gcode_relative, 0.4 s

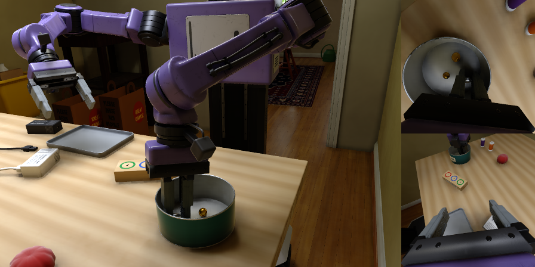R 527 -235 912, 32 67 -66, 92 -38 6, 94. L 690 111 802, 21 1 -98, 62 -78 12, 18. Camera 1074 319 1126, -85 -35 -39, -36 93 -5

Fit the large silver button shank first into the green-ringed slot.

T2 G91 G1 X-13.4 Y-12.7 Z59.8 A-0.8 B1.6 C4.3 S0.4
